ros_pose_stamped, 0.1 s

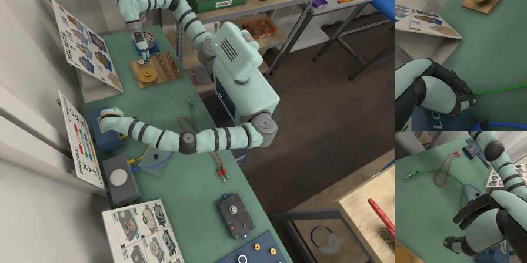R 414 -297 203, 1 0 -100, 0 100 0, 23, tips 13 22 104, 18 57 105, 3 57 105. L 615 -122 45, 0 0 -100, 0 100 0, 4, tips 19 -34 104, 18 -48 105, 3 -52 105. Base. Camera 551 390 859, -27 -35 -90, -90 43 10
right_pose: {position: {x: 0.4138, y: -0.2971, z: 0.2033}, orientation: {x: 0.001, y: 1.000, z: -0.001, w: 0.003}}
right_gripper: {position: 0.0232}
right_thumb: {thumb_x: 0.0126, thumb_y: 0.0215, thumb_z: 0.1045}
right_index: {index_x: 0.0177, index_y: 0.0573, index_z: 0.1054}
right_middle: {middle_x: 0.0032, middle_y: 0.0573, middle_z: 0.1054}
left_pose: {position: {x: 0.6150, y: -0.1217, z: 0.0452}, orientation: {x: 0.000, y: -1.000, z: 0.000, w: 0.000}}
left_gripper: {position: 0.0038}
left_thumb: {thumb_x: 0.0186, thumb_y: -0.0335, thumb_z: 0.1042}
left_index: {index_x: 0.0185, index_y: -0.0482, index_z: 0.1052}
left_middle: {middle_x: 0.0031, middle_y: -0.0517, middle_z: 0.1052}
base: {forward: 0.0000, left: 0.0000, turn_left: 0.000}

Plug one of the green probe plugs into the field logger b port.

right_pose: {position: {x: 0.4154, y: -0.2971, z: 0.2026}, orientation: {x: 0.001, y: 1.000, z: -0.001, w: 0.002}}
right_thumb: {thumb_x: 0.0132, thumb_y: 0.0215, thumb_z: 0.1045}
right_index: {index_x: 0.0176, index_y: 0.0571, index_z: 0.1054}
right_middle: {middle_x: 0.0032, middle_y: 0.0575, middle_z: 0.1055}
left_pose: {position: {x: 0.6228, y: -0.1211, z: 0.0448}, orientation: {x: 0.003, y: -1.000, z: 0.000, w: -0.003}}
left_gripper: {position: 0.0000}
left_thumb: {thumb_x: 0.0144, thumb_y: -0.0490, thumb_z: 0.0976}
left_index: {index_x: 0.0172, index_y: -0.0377, index_z: 0.1007}
left_middle: {middle_x: 0.0033, middle_y: -0.0462, middle_z: 0.1029}
base: {forward: 0.0002, left: 0.0000, turn_left: 0.000}
